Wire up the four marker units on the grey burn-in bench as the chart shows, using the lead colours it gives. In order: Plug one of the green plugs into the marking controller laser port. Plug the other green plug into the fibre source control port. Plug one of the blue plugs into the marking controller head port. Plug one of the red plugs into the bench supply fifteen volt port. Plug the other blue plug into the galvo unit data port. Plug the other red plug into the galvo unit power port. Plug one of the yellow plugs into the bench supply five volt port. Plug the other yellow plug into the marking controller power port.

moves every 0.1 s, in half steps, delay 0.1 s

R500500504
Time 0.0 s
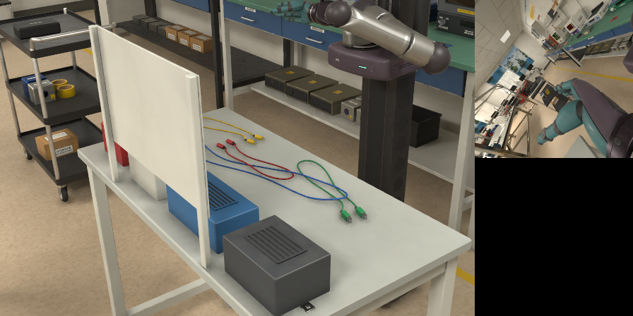C527 R530616748404509525526510596096t515488623i521606624m504606625r487607622l472604602e650653716

hold
Ri501500500r500489501l500498501
Ri502500500m501500500r500458494l502476507
Ri502500500m502500500r502437467l506446496
Rm502500500r503450448l507439468
Rl505462455
Rl501489465
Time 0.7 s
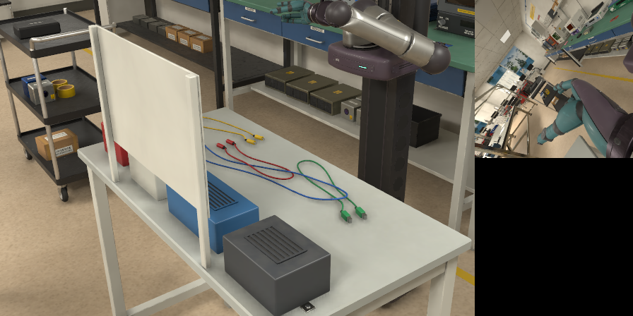C527 R530617748404509525526510596096t515488623i523605624m506606625r489543590l477549597e649653716

Rl500500486
R500498502t500501500i500499500m500499500r500501495l500501494
Rt500512501i500485501m500488500
R500494502
Rt500514501i501487500m500488500
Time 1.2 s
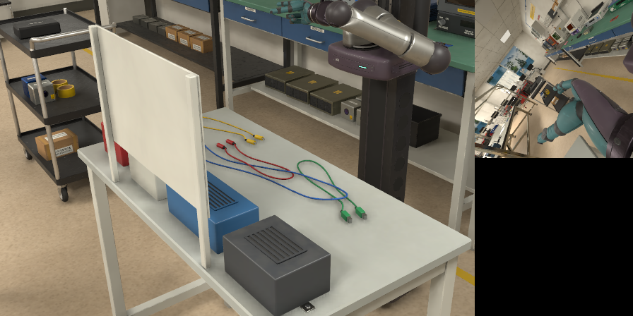C527 R530616748404509525526510596095t515491624i523601625m506603625r490540567l478538560e649653716

Rt500512500i501489500m500488500
Rt500513500i500488500m500488500
Rt500512500i500488500m500488500
Rt500512500i500488500m500488500
Rt500510500i500488500m500488500
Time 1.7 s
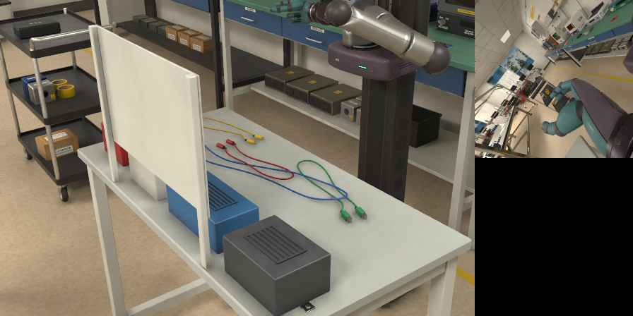C527 R530616748404509525526510596053t515512624i524579625m506582625r490540566l478539560e649653716

Rt500509500i500495500m500488500
Rt500509500i500495500m500495500
R502498504t500503500m500495500
R502498506t500504500
Rt501507498i499495499m500494498r500500499l500501499
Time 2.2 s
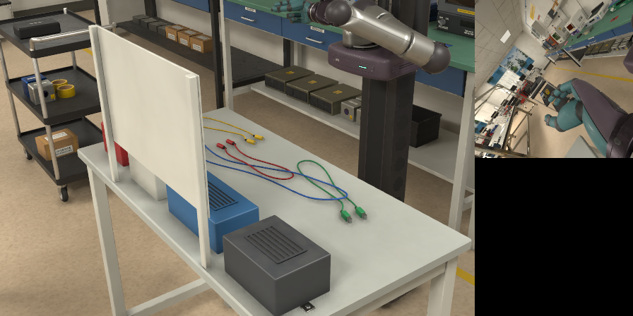C527 R530616748404509525526510596027t515526625i524567626m506568626r490540566l478539560e649653716

Rt500502500i500499500m500499500l500501500
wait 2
Ri500501500r500500501
hold
R496502502498498498500
R490508501500494494500
R478516497501490486500
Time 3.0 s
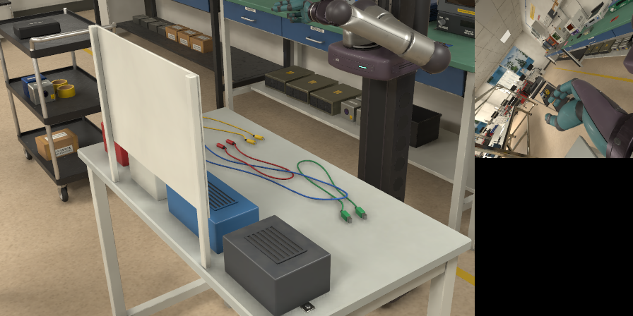C527 R530616748404509525526510596023t515528625i524566625m506565625r490540566l478540560e650652716

R468526492503484480500
R457538487504476472500e508460497
R449550481506468466500e506452496
R444562472506460462500e510436499
R444570462507454458500e510422499
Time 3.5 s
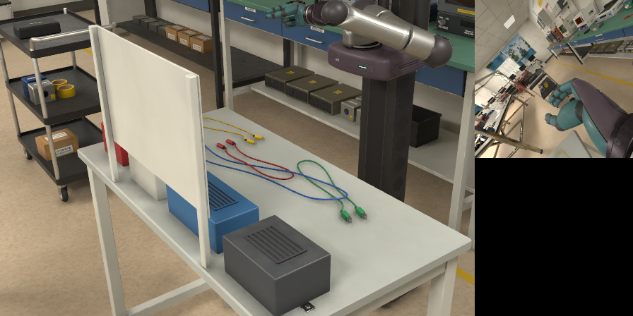C527 R523622745404522514515505599023t515528625i524566625m506565625r490540566l478540560e650646715

R447578451507446458500e512408505
R452584441509440458500e508402506
R460588431508434462500e507390512
R473586422508430468500e503384518
R487582417508430474500e500374526
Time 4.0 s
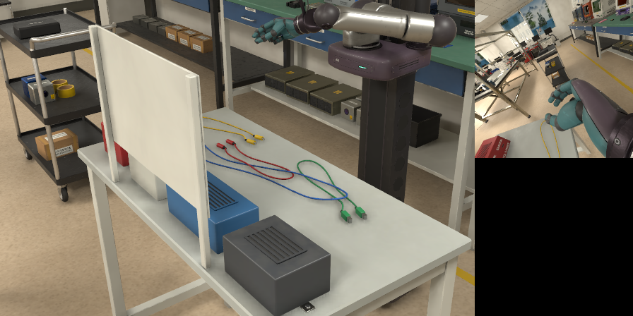C527 R514637736412546486485500599023t515528625i524566625m506566625r490540566l478540560e651629715

R501572414509430483500e496370534
R515560415509432491500e491364542
R529548418510434499500e485362551
R543534424510440505500e480362559
R557528425513446509500e476366569
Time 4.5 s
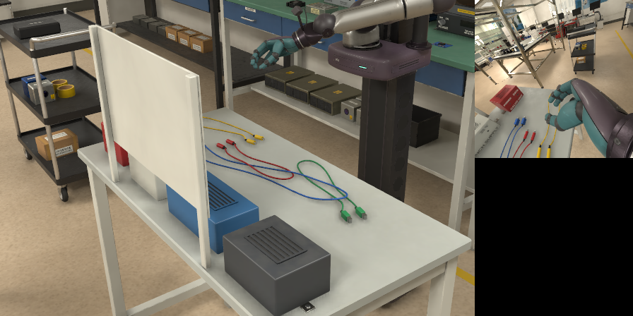C527 R514653715437560450438499578023t515528625i524566625m506566625r490540566l478540560e650604721

R580528413517448509500e477380573
R607534388524446507500e481398573
R635538366526442504500e488414571
R657536361528440502500e488424569
R670530372528442500500e486430569
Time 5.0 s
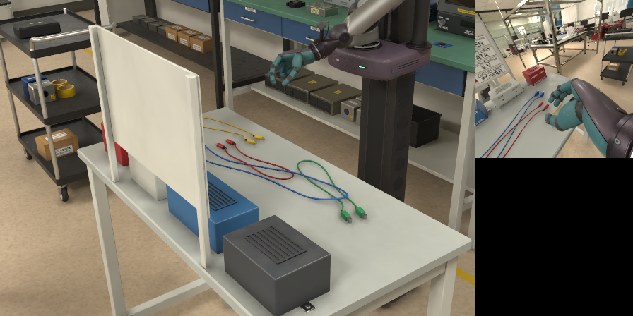C527 R531660695456565438414488549023t515528625i524566625m506566625r490540566l478540560e647581735

R679522389528444500500e484436567
R684514407528448502500e480440567
R685508427528450502500e478446563
R684500443528454502500
R677494461528456502500
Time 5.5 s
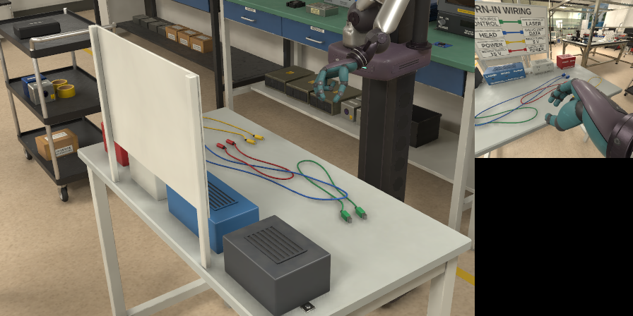C527 R566666673478577439402481511023t515528625i524566625m506566625r490540566l478540560e643569748

R670490474526458502500
R659488488524460501500
R646484499522464501500
R630484506522468501500
R614484511520472501500
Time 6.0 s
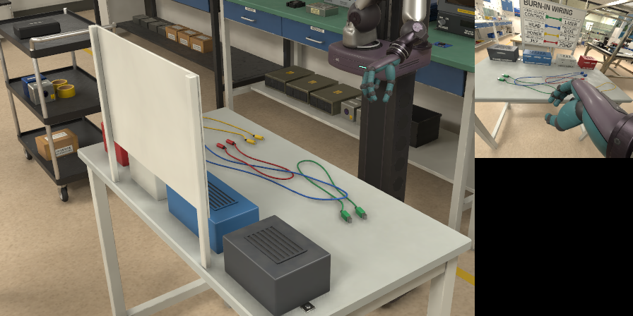C527 R600665667493586450404480480023t515528625i524566625m506566625r490540566l478540560e639561759

R595484514518476499500
R575486515514480499500
R557490514510484499500
R537492510506488500500
hold
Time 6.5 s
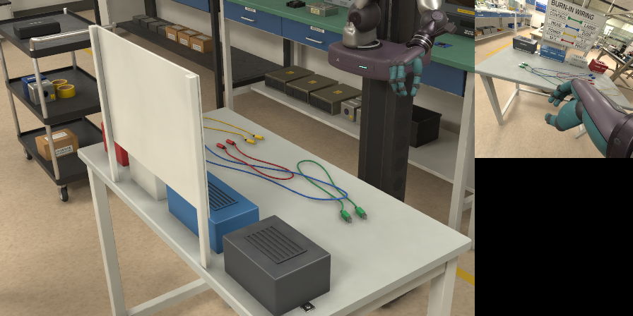C527 R618662670499591459408483464023t515528625i524566625m506566625r490540566l478540560e635557764

hold
R502498502
hold
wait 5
B501501500
B507504499
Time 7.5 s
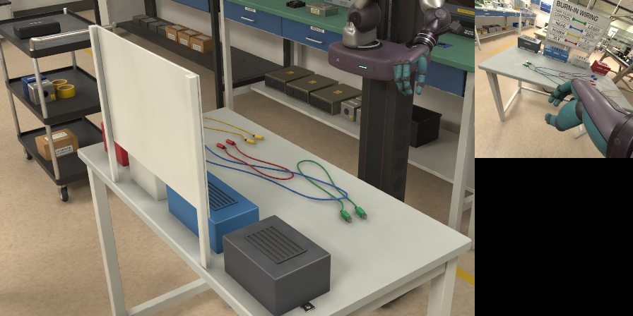C527 R622662670501592461410484460023t515528625i524566625m506566625r490540566l478540560e634557765

R498500500 B516508497
B526514496
B534519494
B542524493
B550527492
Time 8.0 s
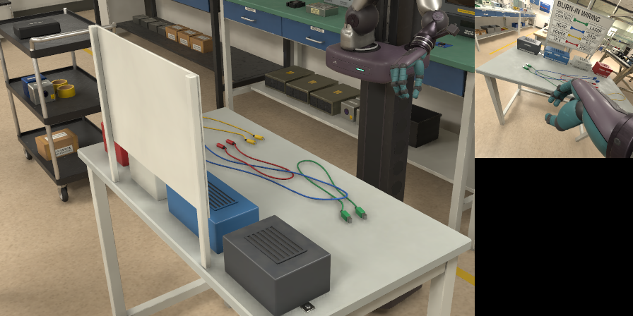C527 R617662661500592461409484461023t515528625i524566625m506566625r490540566l478540560e630557755

B556530491
B560532490
B562533490
R498498502 B563534490
B563534490
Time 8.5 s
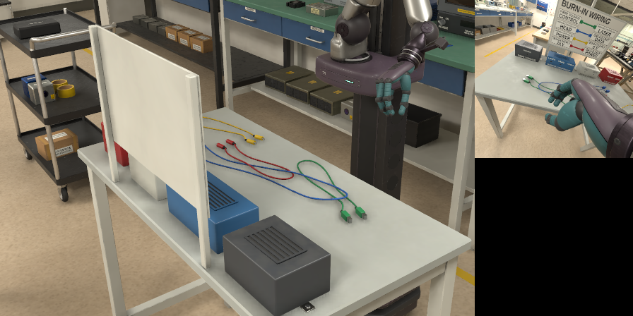C527 R599662631499592461408484464023t515528625i524566625m506566625r490540566l478540560e616557725

B561534490
B558532490
B553529491
B547525492
B539521494
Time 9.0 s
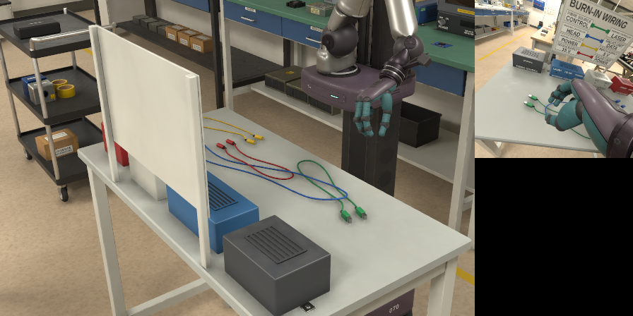C527 R579662600498592461407484467023t515528625i524566625m506566625r490540566l478540560e599557694

B531517495
B522512497
B513507498
hold
hold
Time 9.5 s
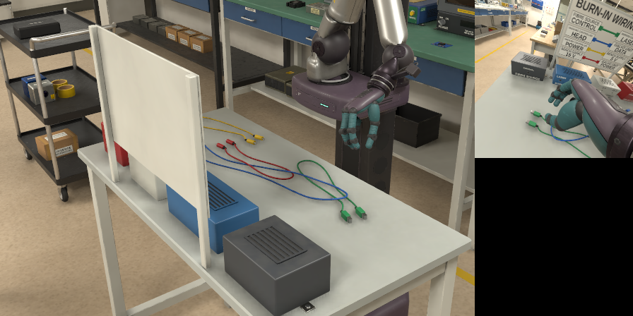C527 R569662585497592461407484468023t515528625i524566625m506566625r490540566l478540560e591557679

hold
hold
hold
R500522502e505508482
R500546502e510518465
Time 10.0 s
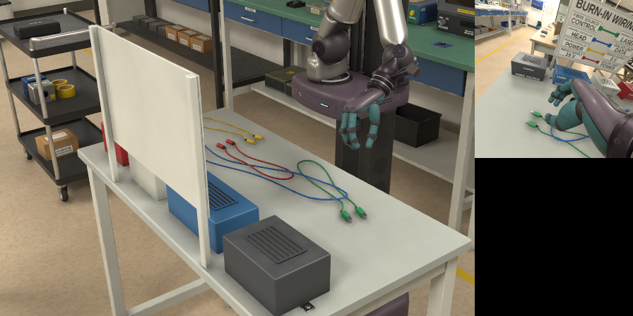C527 R569662586497592461407484468023t515528625i524566625m506566625r490540566l478540560e591557679

R500582500
R500604498
R500606500
R500594502
R498570502
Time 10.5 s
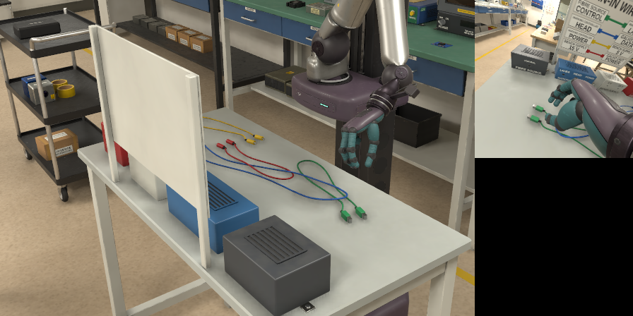C527 R569676585497592461407484468023t515528625i524566625m506566625r490540566l478540560e597563669

R498548502
R498526502
hold
hold
hold
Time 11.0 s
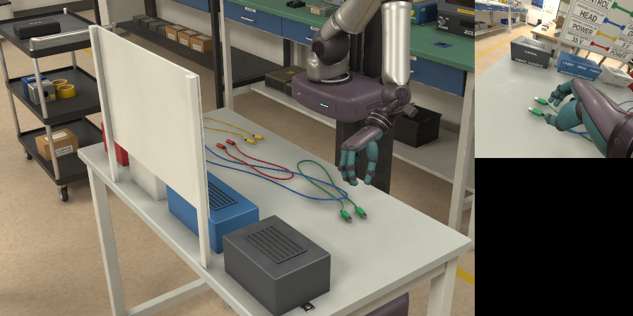C527 R569686585497592461407484468023t515528625i524566625m506566625r490540566l478540560e602570662

hold
R497516486520502497500t500498500i500502500m500502500
R496532472540504496500
R492552459556504495500t500499500i500501500
R492562461561504494500
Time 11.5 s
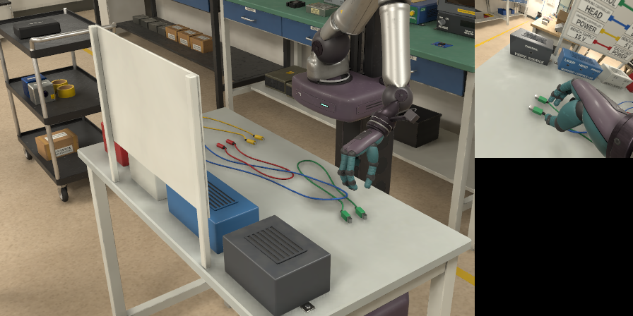C527 R569689583497596472406488468026t515526625i524567625m506567626r490540566l478540560e599570659

R496564472549502493500e445550420
R499556482534500494500
R500544492
R500530498508500498500
hold
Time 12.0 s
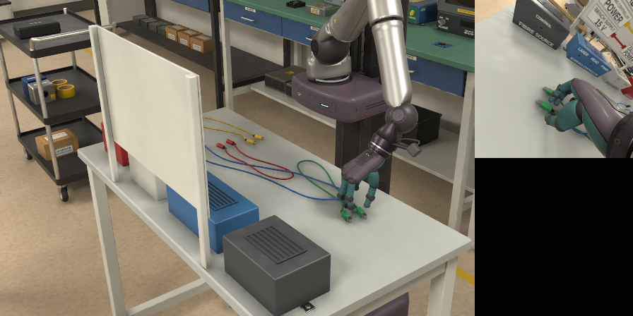C527 R568700579500600499405500468026t515526625i524567625m506567626r490540566l478540560e588579645

hold
hold
R500500502
hold
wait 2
Rt500506500i500495500m500495500
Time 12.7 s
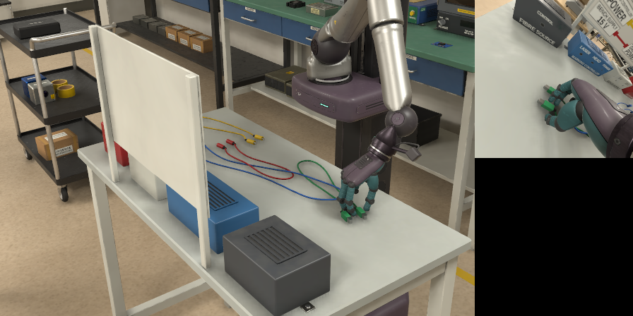C527 R568703579500600500405500468026t515526625i524567625m506567625r490540566l478540560e588580643

hold
Rt500506500i500495500m500495500
Rt500505500i500495500m500495500
Rt500505500i500495500m500495500
Rt500505500i500495500m500494500
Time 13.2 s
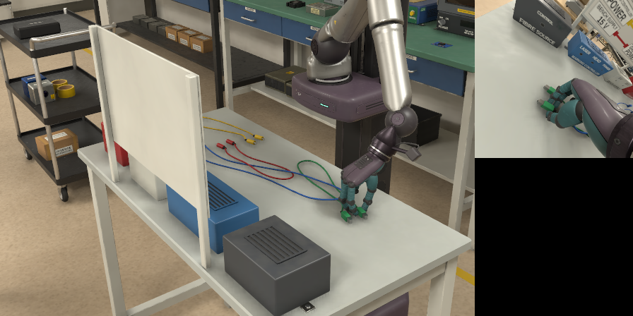C527 R568703579500600500405500468011t515534625i524560626m506560626r490540566l478540560e588580643

Rt500500499i500499500m500494500
Rt500503499i500498499m500499499
Rt501511497i499495498m500497498r500500499l501500499
Rt502520494i498491497m500494496r500500497l501500497
Rt502524491i498489496m500490495
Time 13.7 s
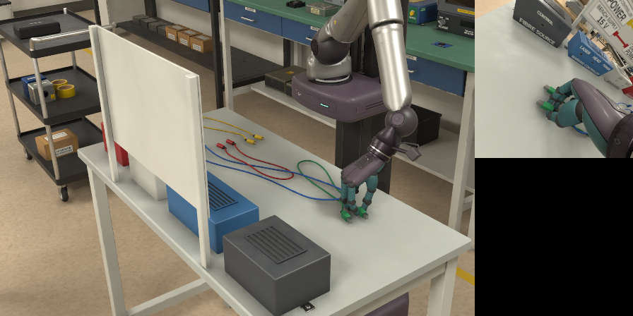C527 R568703579500600500405500468008t515535625i524559626m506557625r490540566l479540559e588580643

R500490502i498488496m499490495r500500497l501500497
R498480502500502500500r500500497l500500498
R492460503496508502500r500500497l500500498
R482444505492518503500r500500497l500500498
R466438506486536505500
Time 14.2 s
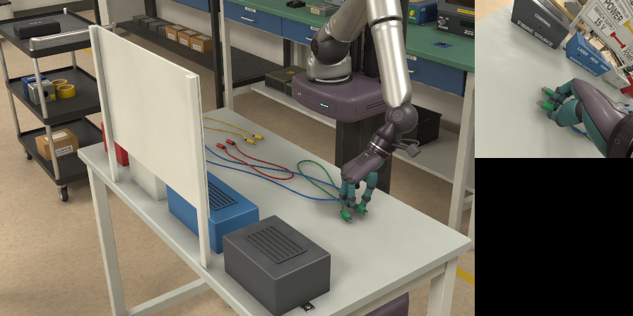C527 R568700579500600500405500469006t515537624i525558626m506557625r490540561l479540556e587579644

R449438507480552507500r500501497l500501498e505484518
R439452506475564509500e510496507
R435464508473568508500r500501498l500501498e512506499
R435476508473570508500e509516487
R433484508473570508500r499501498l500501498e507522480
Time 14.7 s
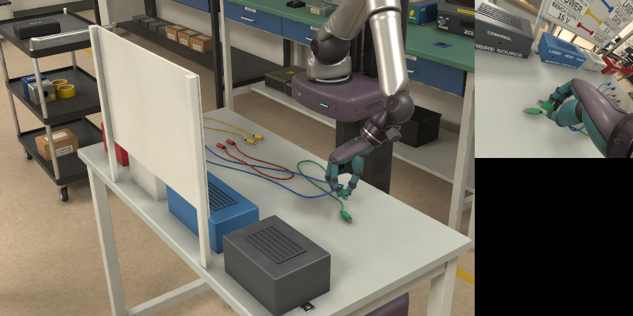C527 R557689579493599486400493507006t515537624i525558626m506557625r491541558l478541552e588575648

R432490506473570510500
R430494506473570510500
R426500503473570510500e478532465
R422502501473570510500e454532461
R410508496473570510500e435536456
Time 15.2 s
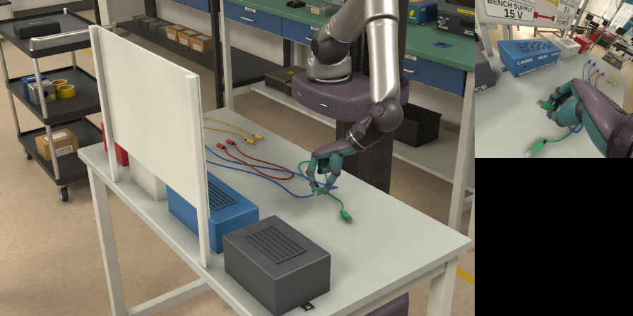C527 R543688579476594475416493554006t515537624i525558626m506557625r490542556l478542551e587580643

R402514492473568508500e419542453
R401520488478556507500e423546455
R409524486484542505500
R429522488490526503500
R449516489
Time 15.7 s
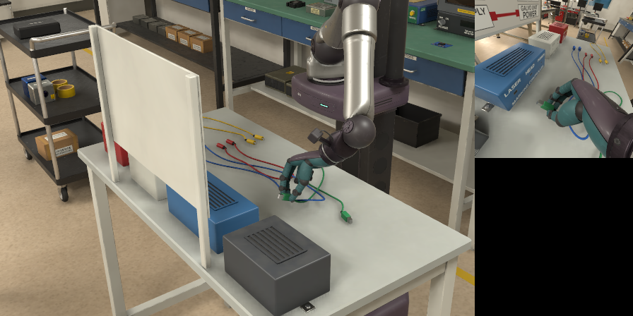C527 R524691577461588474444500583006t515537624i525558626m506557625r490542556l478542551e574588635

R470510494
hold
hold
hold
hold
hold
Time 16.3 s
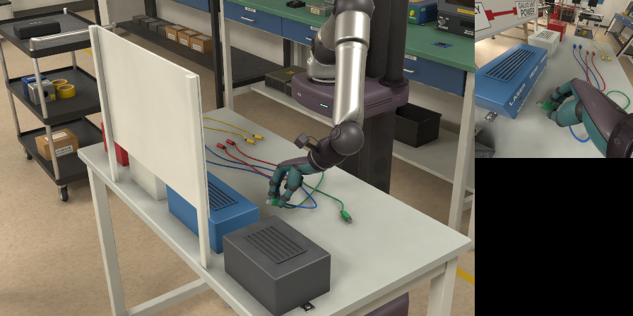C527 R518693576460588474447501585006t515537624i525558626m506557625r490542556l478542551e570592632

hold
R504496502
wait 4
R494498498503502490500e472502496
R486498493509504479500e440506496
R475496488514506467500e402516494
